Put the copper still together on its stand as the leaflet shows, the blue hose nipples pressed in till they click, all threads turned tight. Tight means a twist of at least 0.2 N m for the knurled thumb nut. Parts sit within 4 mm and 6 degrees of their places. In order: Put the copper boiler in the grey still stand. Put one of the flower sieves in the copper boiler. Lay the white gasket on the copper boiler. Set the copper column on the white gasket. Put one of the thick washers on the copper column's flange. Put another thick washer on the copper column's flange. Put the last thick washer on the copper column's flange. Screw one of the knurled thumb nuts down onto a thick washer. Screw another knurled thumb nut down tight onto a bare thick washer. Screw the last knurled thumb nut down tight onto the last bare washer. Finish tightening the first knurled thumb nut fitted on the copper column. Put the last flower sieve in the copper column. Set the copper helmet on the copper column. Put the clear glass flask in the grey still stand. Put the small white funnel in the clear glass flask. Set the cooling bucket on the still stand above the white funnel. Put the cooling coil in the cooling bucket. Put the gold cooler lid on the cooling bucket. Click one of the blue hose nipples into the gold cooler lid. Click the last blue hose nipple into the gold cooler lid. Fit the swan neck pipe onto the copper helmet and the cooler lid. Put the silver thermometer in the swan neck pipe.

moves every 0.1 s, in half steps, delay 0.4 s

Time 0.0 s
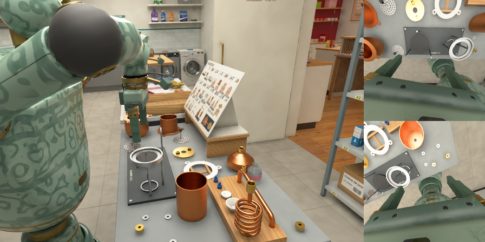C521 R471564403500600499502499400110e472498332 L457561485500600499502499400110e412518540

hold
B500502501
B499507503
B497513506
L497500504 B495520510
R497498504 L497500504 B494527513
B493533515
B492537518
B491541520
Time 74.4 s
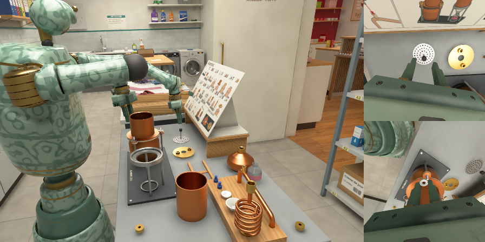C521 R438594505518598489552500585020e461524449 L493614549515599499498499400040e424535579

R510508502500502498500
R520516503
R518518503498500498500
R508514501
R500512500
R500514500
R500516498
R500518498
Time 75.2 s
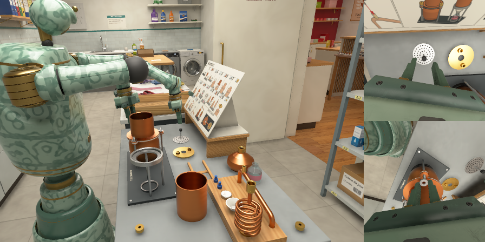C521 R441597506518598488553500585020e461526449 L493614549515599499498499400040e424535579

R500518500
R498518500
hold
hold
R500500500
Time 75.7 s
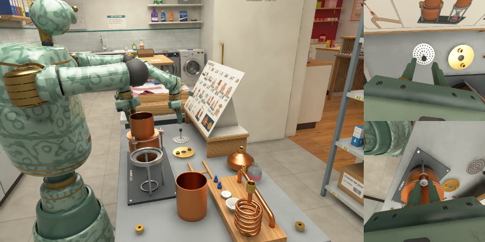C521 R441601506519598488553500585020e461529449 L493614549515599499498499400040e424535579

hold
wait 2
R500498498500500500510
hold
hold
R498500500
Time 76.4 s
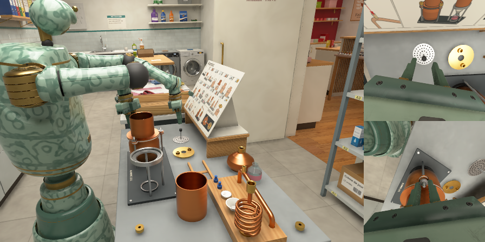C521 R441604506519597488553500585020e461531450 L493614549515599499498499400040e424535579

R498488500
R498468500
R498446500e503468494
R498430500
R498424500
R500420498
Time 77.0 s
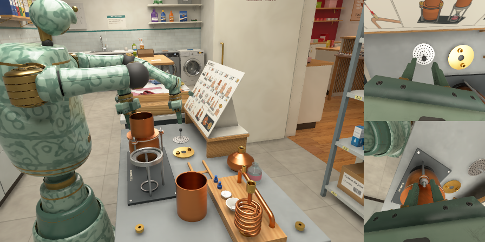C521 R441603506519598488553500585030e461530450 L493614549515599499498499400040e424535579

R506420489500502502500
R519422475502504502500
R536436456502506502500
R552454432504510503500
R563468416504512503500
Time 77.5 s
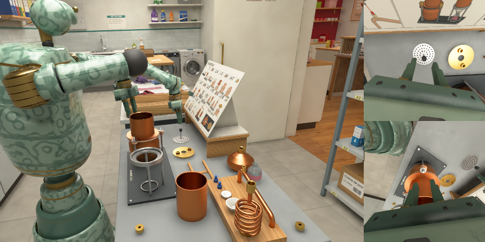C521 R441585506519598488553500585030e461518448 L493614549515599499498499400040e424535579

R565474404504512503500e526498385
R560482401504514503503
R556494398504514503500
R553504395504514503504
R545516394503514505500
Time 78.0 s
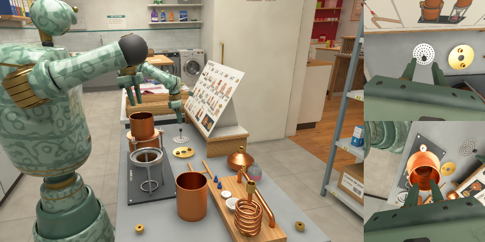C521 R451571492516598490558498581030e465508430 L493614549515599499498499400040e424535579

R539526391503516505503
R533534390501514504500
R527538391501514504500
R521540392503514505500
R513542393504514503504
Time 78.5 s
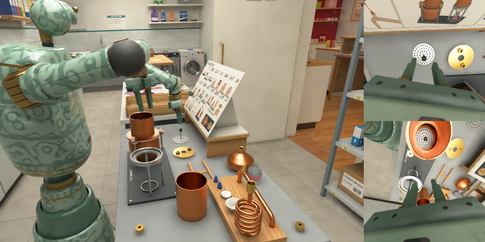C521 R465569466512599493567497574035e467512398 L493614549515599499498499400040e424535579

R507546392502514502500
R502550393501514504500
R498556396501512504500
R494566406501510504500
R492578415502510502500
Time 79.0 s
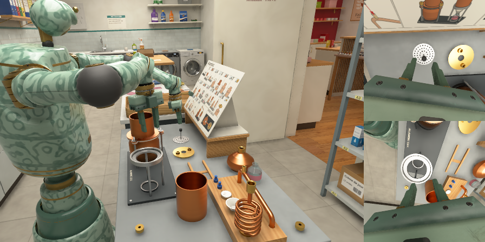C521 R471579438507600496576497564042e457523369 L493614549515599499498499400040e424535579

R491588425502510502500
R489594433502508502500
R487594437500508502500
R485596436500508500500
R485594436502508500500
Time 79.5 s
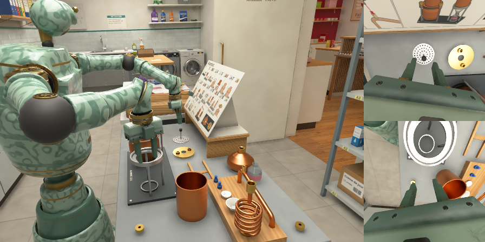C521 R471595413503600498583498556042e439533349 L493614549515599499498499400040e424535579

R484590440502506500500
R485576449502506500500
R486556461
R492532476500502500500
R495514491
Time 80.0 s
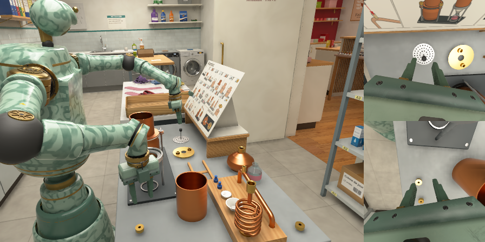C521 R467620396501600499587500550042e428538343 L493614549515599499498499400040e424535579

hold
hold
hold
hold
hold
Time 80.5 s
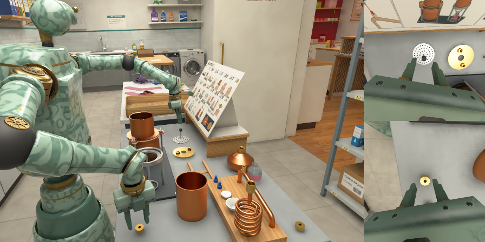C521 R465633387500600500588500547042e425540341 L493614549515599499498499400040e424535579

hold
R500500500500506500500
R500502500500512502500
R500504502500516502500
R502506502502518502500
R502510502502514500500
R500516500500510500500
R498522500
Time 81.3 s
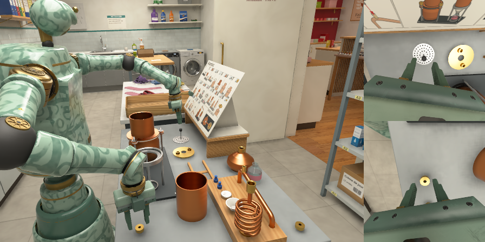C521 R465634387500600499590500543042e425540342 L493614549515599499498499400040e424535579

R498524502
R498516500
hold
hold
R500498502500500500460
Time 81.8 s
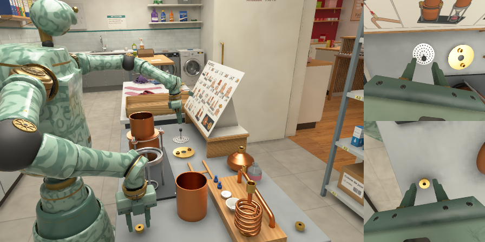C521 R465637388499600500594501533042e427542343 L493614549515599499498499400040e424535579

R500498502500500500460
R500500500500500500469
hold
hold
hold
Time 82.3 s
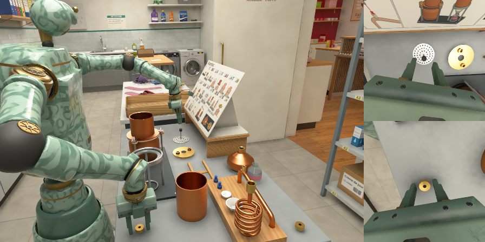C521 R465639388499600500594501533031e427542343 L493614549515599499498499400040e424535579

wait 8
R502480502
R503458507
R509434518500502500500
R517416533500504500500
R522410548500506500500
R525410557500508500500
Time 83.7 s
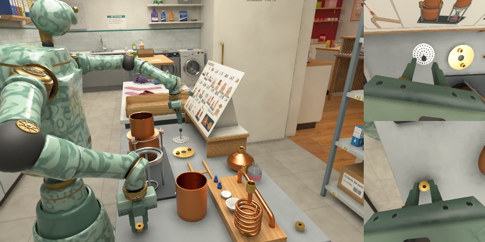C521 R465637388499600500594501534026e427542343 L493614549515599499498499400040e424535579

R526412563500508502500e541488521
R523410565500506502500e548482527
R521410567500506500500
R517410566500508500500
R512414569500508500500
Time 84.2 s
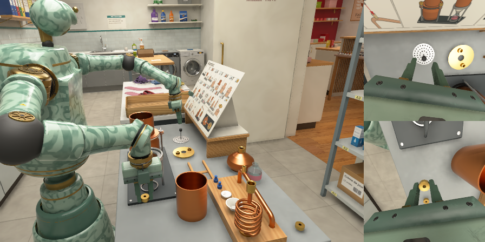C521 R470616398500600500596500529026e429538343 L493614549515599499498499400040e424535579

R509420577500508500500
R503438588500510500500
R497460599500512502500
R486482607502514500500
R475496607502514500500
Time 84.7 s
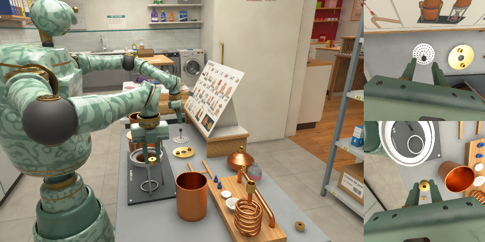C521 R475593416500600500597500522026e441533351 L493614549515599499498499400040e424535579

R462504605502514500500
R452510599500512500500
R443514596500512498500
R436516590502512498500
R433518582502512500500
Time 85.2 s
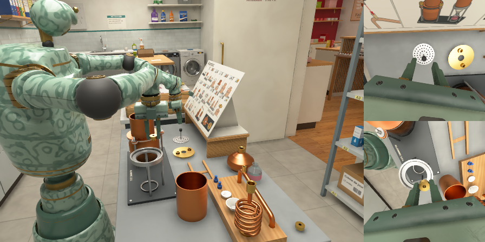C521 R472586442499600499599501511026e458528370 L493614549515599499498499400040e424535579

R433518572502510500500
R446514554502508500500
R459508538
R479504519
hold
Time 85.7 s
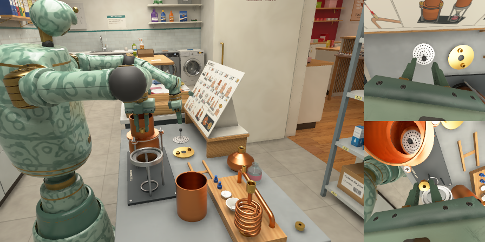C521 R458590465500600499600500500026e468526393 L493614549515599499498499400040e424535579

hold
hold
hold
hold
hold
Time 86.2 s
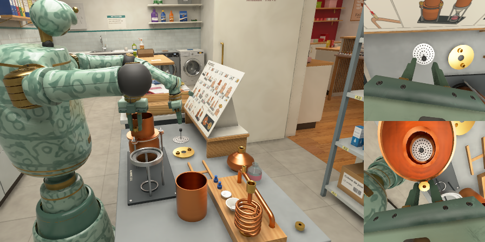C521 R451592472500600500600500497026e470526404 L493614549515599499498499400040e424535579

R490510500
R482520499
R482522499
R488518500
R492514501
R496512499
R500512500
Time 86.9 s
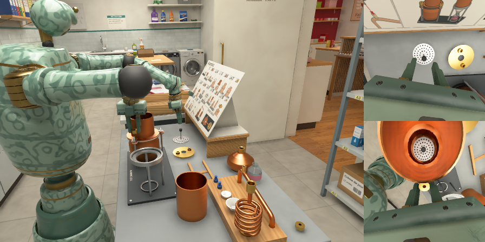C521 R448595472500600500600500497026e470527405 L493614549515599499498499400040e424535579

R500514500
R500514500
R498516500
hold
hold
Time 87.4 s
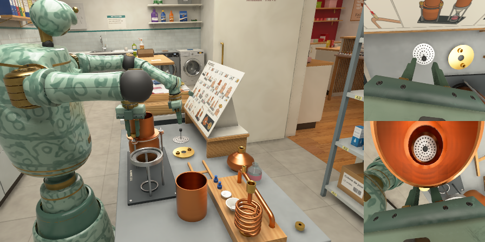C521 R448599472500600500600500497026e470530405 L493614549515599499498499400040e424535579

hold
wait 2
R500504500500544500500
R500504500500586500500
R500504500500606500500
R500504500500606500500
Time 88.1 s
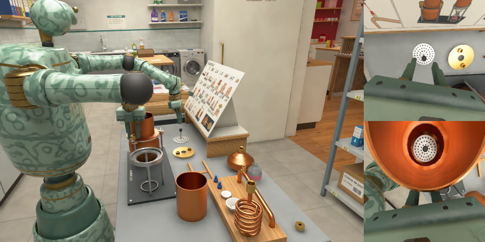C521 R447601472500600500600500497026e470532406 L493614549515599499498499400040e424535579

R500504500500608500500e499480506
R500504500500594500510
R500504500500516500503
R500502500500432500500
R498498500500386500504
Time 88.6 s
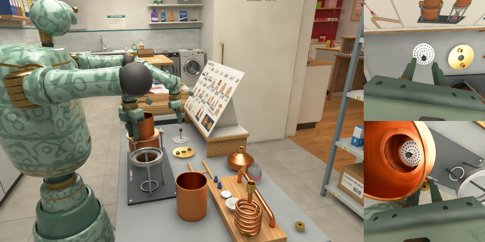C521 R447601472500600500570500429026e470526407 L493614549515599499498499400040e424535579

R498500498500378500500
R498500498500376500500e500538490
R500500500500376500500
R500500500500376500500
R500500500500392498492
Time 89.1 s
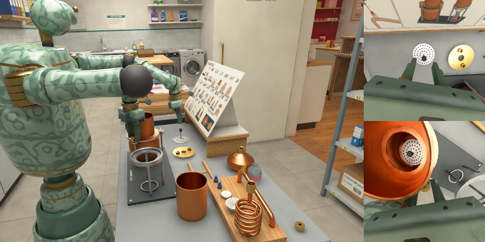C521 R447601472500600500587500451033e470527407 L493614549515599499498499400040e424535579

R500500500500474498500
R498500500500564500490
R498500500500614500490e501476504
R500500500500624500490
R500498500500624500500
